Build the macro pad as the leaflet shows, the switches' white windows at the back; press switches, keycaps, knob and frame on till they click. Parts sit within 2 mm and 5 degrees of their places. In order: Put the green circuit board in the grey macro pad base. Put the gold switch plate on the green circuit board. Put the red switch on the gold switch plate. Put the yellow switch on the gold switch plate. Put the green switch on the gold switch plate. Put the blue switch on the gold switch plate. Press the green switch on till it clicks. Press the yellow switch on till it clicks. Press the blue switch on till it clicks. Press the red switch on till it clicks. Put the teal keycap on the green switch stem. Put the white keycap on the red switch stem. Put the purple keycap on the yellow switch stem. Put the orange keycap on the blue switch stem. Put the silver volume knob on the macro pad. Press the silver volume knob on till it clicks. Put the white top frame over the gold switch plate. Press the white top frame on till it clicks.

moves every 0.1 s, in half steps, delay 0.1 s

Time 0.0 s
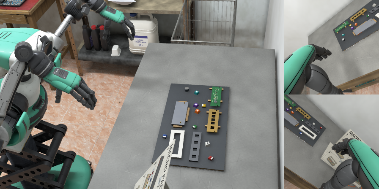C541 R432689468499600499599501485096t515488623i521606624m504606625r487607622l472604602e364702434 L458707585499600500401499515096t515512623i521394624m504394625r487393622l472396602e404704654

hold
R496490501e509500501 L498490501e511506496
R492472501499500498500e522494501 L494472500499500498500e528508490
R492456501e525480504 L494456500e534500483
R494448500e519468506 L494448500e532492477
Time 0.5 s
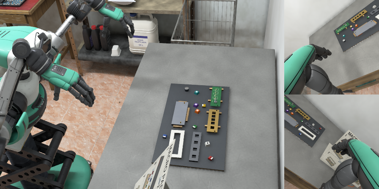C541 R431683468501600499599499485096t515488623i521606624m504606625r487607622l472604602e367700435 L457701585501600500401501515096t515512623i521394624m504394625r487393622l472396602e408705652

R498452501e512462508 L498452501e529490474
R504462499e502462506 L504462500e523492475
R508478499e496470501 L508478499501500502500e519500476
R510494498501500502500 L507496497501500502500e516510481
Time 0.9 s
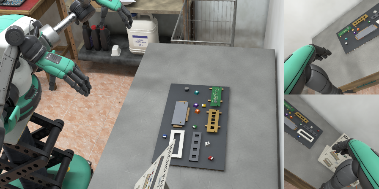C541 R430674468500600499599500485096t515488623i521606624m504606625r487607622l472604602e368694436 L457693586501600499401501515096t515512623i521394624m504394625r487393622l472396602e412703648

R506502500 L504504499e511514489
Le506506493
hold
hold
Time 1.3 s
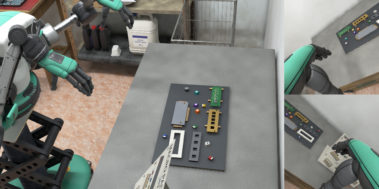C541 R432675468499600500599501485096t515488623i521606624m504606625r487607622l472604602e368692436 L458693585500600500401500515096t515512623i521394624m504394625r487393622l472396602e415705645

hold
B502498499
B507495498
B513491497
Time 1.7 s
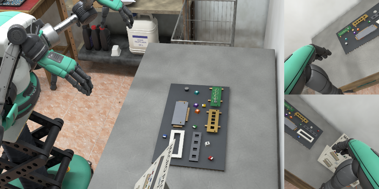C541 R432674468500600499599500485096t515488623i521606624m504606625r487607622l472604602e368692435 L458693585500600500401500515096t515512623i521394624m504394625r487393622l472396602e415705645

B518488496
B522484495
B526481494
B530478493
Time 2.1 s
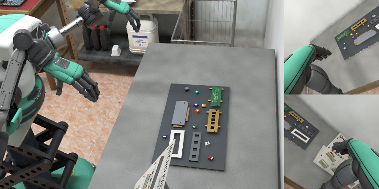C541 R438675459499600500599500484096t515488623i521606624m504606625r487607622l472604602e373692429 L466693576500600500401500517096t515512623i521394624m504394625r487393622l472396602e423705638

B533476492
B536474492
B538473491
B538473491
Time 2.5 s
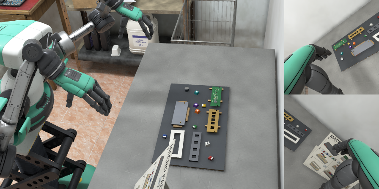C541 R449674444500600500598500481096t515488623i521606624m504606625r487607622l472604602e383692415 L479693560500600500402500519096t515512623i521394624m504394625r487393622l472396602e437705623

B538473491
B537473491
B535474491
B533476492
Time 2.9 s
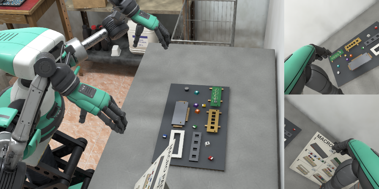C541 R461675424499600500598501478096t515488623i521606624m504606625r487607622l472604602e395692396 L495693539500600500402500522096t515512623i521394624m504394625r487393622l472396602e457705602

B530478493
B526481494
B522485495
B517488496
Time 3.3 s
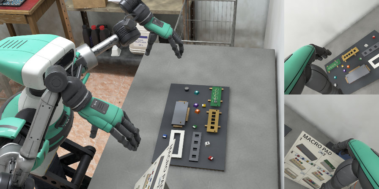C541 R468675412499600500597501477096t515488623i521606624m504606625r487607622l472604602e401692387 L504693527500600500403500524096t515512623i521394624m504394625r487393622l472396602e466705592

B512492497
B507496499
hold
hold
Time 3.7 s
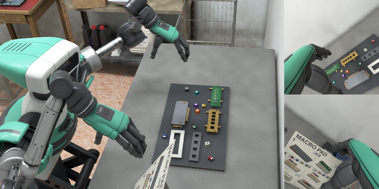C541 R471675408499600500597501476096t515488623i521606624m504606625r487607622l472604602e405692382 L508693522500600500403500524096t515512623i521394624m504394625r487393622l472396602e471705586

R496498502
hold
hold
hold
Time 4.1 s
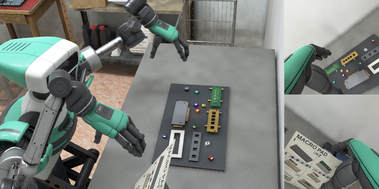C541 R471675408499600500597500476096t515488623i521606624m504606625r487607622l472604602e405692382 L508693522500600500403500524096t515512623i521394624m504394625r487393622l472396602e471705586

hold
hold
hold
hold
E508507
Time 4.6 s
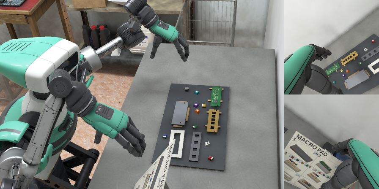C541 R471675408499600500597500476096t515488623i521606624m504606625r487607622l472604602e405692382 L508693522500600500403500524096t515512623i521394624m504394625r487393622l472396602e471705586

E532527
E565555
E597581
E617598
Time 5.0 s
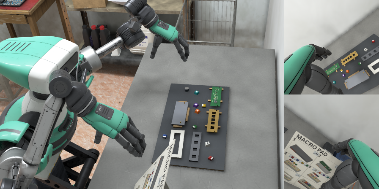C541 R471675408499600500597500476096t515488623i521606624m504606625r487607622l472604602e405692382 L508693522500600500403500524096t515512623i521394624m504394625r487393622l472396602e471705586

E619599
E602585
E569558
hold
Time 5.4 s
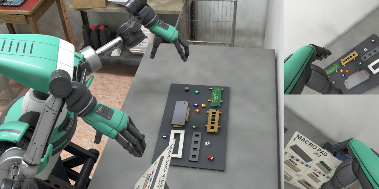C541 R471675408499600500597500476096t515488623i521606624m504606625r487607622l472604602e405692382 L508693522500600500403500524096t515512623i521394624m504394625r487393622l472396602e471705586

hold
hold
hold
hold
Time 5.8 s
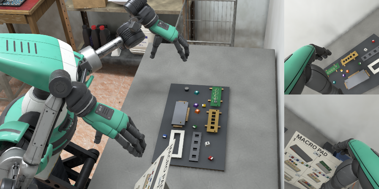C541 R471675408499600500597500476096t515488623i521606624m504606625r487607622l472604602e405692382 L508693522500600500403500524096t515512623i521394624m504394625r487393622l472396602e471705586

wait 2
Lm500503500
Li498500500m500520498r500513502l500503502
Li496500500m500547483r500546492l502524507
Li495500500m502555459r502560468l506556494
Lm503537455r503547450l507560465
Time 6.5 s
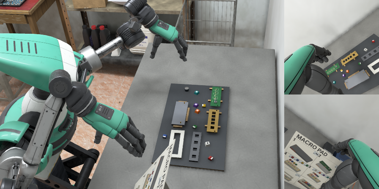C541 R471675408499600500597500476096t515488623i521606624m504606625r487607622l472604602e405692382 L508693522500600500403500524084t515512623i518395624m504432615r487428619l473413609e471705586

Li498500500m502514469r502519456l504536454
Lr501504477l501507468
Lm500500496l500499487
Lt500499500i500501500r500500497l501499495
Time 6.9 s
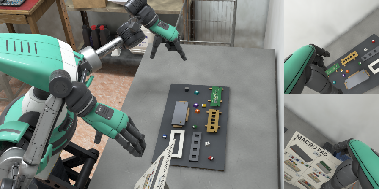C541 R471675408499600500597500476096t515488623i521606624m504606625r487607622l472604602e405692382 L508693522500600500403500524072t515512623i515395624m506457575r490460568l478461563e471705586

L503502503t500494502i500507502
L510506507t500489501i500512501e492498512
L521514512t500486500i500515497e485494523
L534524520t500489498i500511494e482496528
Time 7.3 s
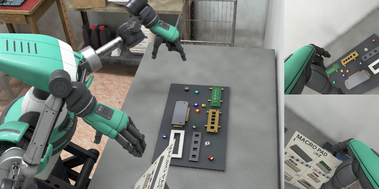C541 R471675408499600500597500476096t515488623i521606624m504606625r487607622l472604602e405692382 L510694523500600500403500524058t515503625i515406626m506456574r490460566l479461560e469704589

L543538525t500491493i500511487e484510529
L551548527t500489486i500510486e486520527
L552560529500498500500t501490485i500504492
L552568529t500496491i501502495
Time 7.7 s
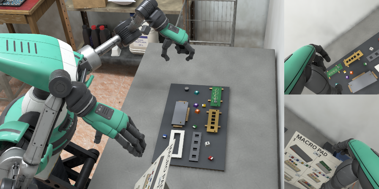C541 R471675408499600500597500476096t515488623i521606624m504606625r487607622l472604602e405692382 L519703528499600500403499524034t516488614i516422610m506456574r490460566l479461560e466708594

L554576530t499499499i500500499
L554582530499498498500t500495500i501506498m500500499r500499499l500500498
L552586529t500499499i499500500m500501500r500499500l500500499
L552588529t501494497i501505498m500500499r500500499l500500499
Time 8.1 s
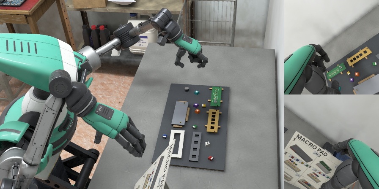C541 R471675408499600500597500476096t515488623i521606624m504606625r487607622l472604602e405692382 L530718534499600500403499523030t516484609i516423608m506456574r490460565l479461560e465714598

L552588529t500501498i500498500m500500501r500500501l500500501
L552588527500498500500
L552586527r500500501
L552580527
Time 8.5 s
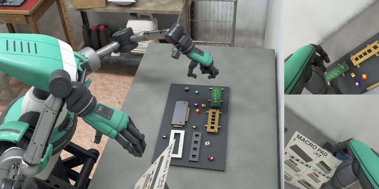C541 R471675408499600500597500476096t515488623i521606624m504606625r487607622l472604602e405692382 L541737540499600500403499522027t516482607i516424607m506456574r490460566l478461560e463721601

L551570527
L547564526
L536554521501498498500
L523544513
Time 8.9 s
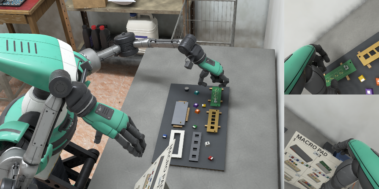C541 R471675408499600500597500476096t515488623i521606624m504606625r487607622l472604602e405692382 L552753546499600500402499522029t516483607i516423608m506456575r490460566l478461560e463727600

L513528506
L504518501
L501508498
hold
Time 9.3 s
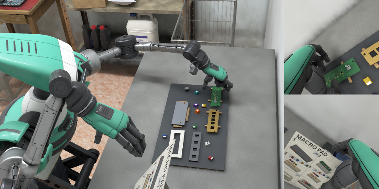C541 R471675408499600500597500476096t515488623i521606624m504606625r487607622l472604602e405692382 L556761548500600500402500521029t516483607i516423608m506456575r490460566l478461560e463729600

hold
hold
L498500501
L498504501
L496508501
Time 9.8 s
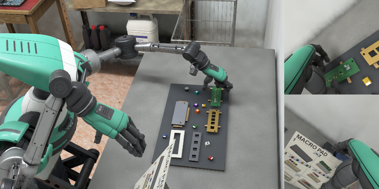C541 R471675408499600500597500476096t515488623i521606624m504606625r487607622l472604602e405692382 L555761548500600500402500521029t516483607i516423608m506456575r490460566l478461560e463729600

L495510503
L495510503
L496510501
L498510501
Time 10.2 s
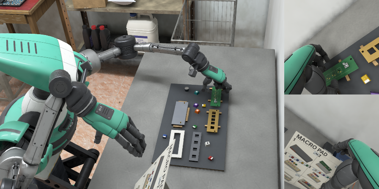C541 R471675408499600500597500476096t515488623i521606624m504606625r487607622l472604602e405692382 L555763548500600500402500521029t516483607i516423608m506456575r490460566l478461560e462730601

L499510502
L500510500
L500512500
L500512500
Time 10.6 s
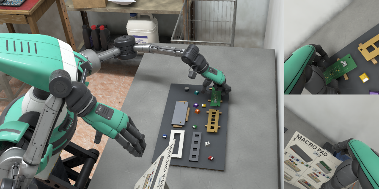C541 R471675408499600500597500476096t515488623i521606624m504606625r487607622l472604602e405692382 L554766548500600500402500521029t516483607i516423608m506456575r490460566l478461560e462731601

L500510500
L500510500e499496502
L500510500
L500510500
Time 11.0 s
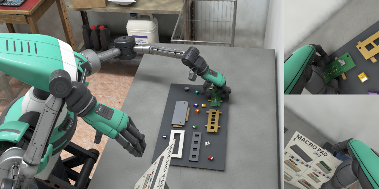C541 R471675408499600500597500476096t515488623i521606624m504606625r487607622l472604602e405692382 L554769548500600500402500521029t516483607i516423608m506456575r490460566l478461560e462730601

L500512500
L500510500
L500510500
L498510499
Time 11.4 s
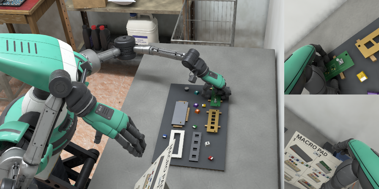C541 R471675408499600500597500476096t515488623i521606624m504606625r487607622l472604602e405692382 L555771548500600500402500521029t516483607i516423608m506456575r490460566l478461560e461731601

L500500500
L500498500
hold
hold
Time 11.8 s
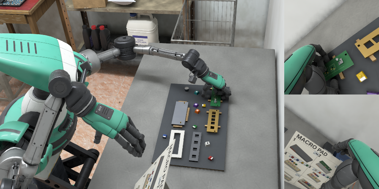C541 R471675408499600500597500476096t515488623i521606624m504606625r487607622l472604602e405692382 L555771548500600500402500521029t516483607i516423607m506456575r490460566l478461560e461731601

hold
hold
L500494500
L500488500t500498500i500503500
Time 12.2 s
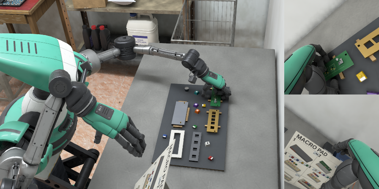C541 R471675408499600500597500476096t515488623i521606624m504606625r487607622l472604602e405692382 L554771548500600500402500521029t516483607i516423608m506456575r490460566l478461560e461731601

L500488500t501495500i501505500
Li501505500
Lt501496500i501505500
Li500505500
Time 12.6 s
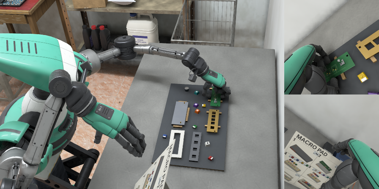C541 R471675408499600500597500476096t515488623i521606624m504606625r487607622l472604602e405692382 L555769548500600500402500521022t517479607i517428608m506456575r490460566l478461560e462731601

Lt500501500i499500500
Lt500500499i500502499m500500499r500500499l501500499
Lt500498498i501503498m500500497r500500497l501500497
Lt500498499
Lt500496499i501505499m500500497r500500497l501500497
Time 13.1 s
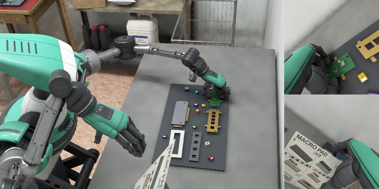C541 R471675408499600500597500476096t515488623i521606624m504606625r487607622l472604602e405692382 L555769548500600500402500521022t517479606i517429607m506456573r490460565l479461559e462731601

Lm500500497r500500497l501500497
Lm500500497
Lm500500497r500500497l500500498
L498498499
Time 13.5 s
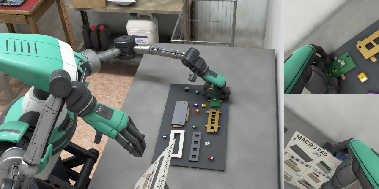C541 R471675408499600500597500476096t515488623i521606624m504606625r487607622l472604602e405692382 L555769548500600500402500521021t517479607i517429608m506456569r490460561l479461555e462731601

L498484501m500500497r500499498l500499499
L498468501
L496464499
L491470493m500499498r499499499l500499499
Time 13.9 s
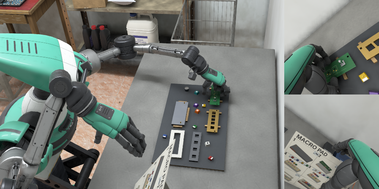C541 R471675408499600500597501476096t515488623i521606624m504606625r487607622l472604602e405692382 L554766548500600500402500521021t517479607i517429608m506456566r490459559l479460553e462730601

L477482485
L459492476
L439496466
L425498458
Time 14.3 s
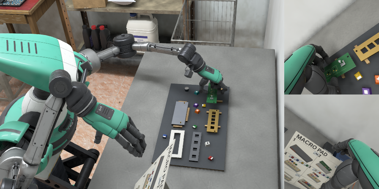C541 R471675408499600500597501476096t515488623i521606624m504606625r487607622l472604602e405692382 L548762544500600500402500521022t517479607i517429608m506455564r490459558l478459552e459729604

L420498452
L419500450
L418500452
L420500452499502502500
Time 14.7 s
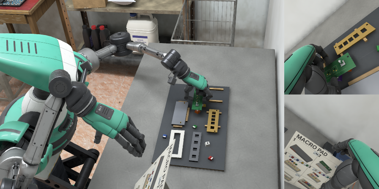C541 R471675408499600500597501476096t515488623i521606624m504606625r487607622l472604602e405692382 L530762534501600500402501521022t517479607i517429608m506455564r490459558l478459552e456729607

L432504460e494494507
L447510468
L468512481
L484514491
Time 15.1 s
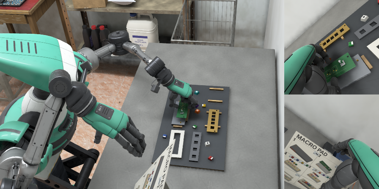C541 R471674408499600500597500476096t515488623i521606624m504606625r487607622l472604602e405692382 L517763526500600500402500522022t517479607i517429608m506455564r490459558l478459552e455728608

L495508496
hold
L498500499
hold
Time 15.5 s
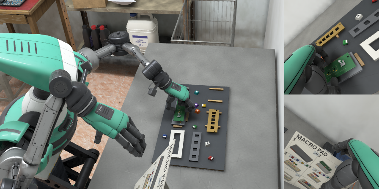C541 R471675408499600500597501476096t515488623i521606624m504606625r487607622l472604602e405692382 L516765526500600500402500522022t517479607i517429608m506455564r490459558l478459552e455729608

L500500500498500499500
L498500499
L496502499498500499500
L498504499
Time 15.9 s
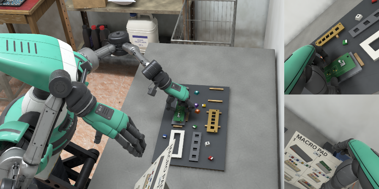C541 R471675408499600500597500476096t515488623i521606624m504606625r487607622l472604602e405692382 L515765526500600499402500522022t517479607i517429608m506455564r490459558l478459552e455729608

L500508500
L500510500
L499510502
L499508502
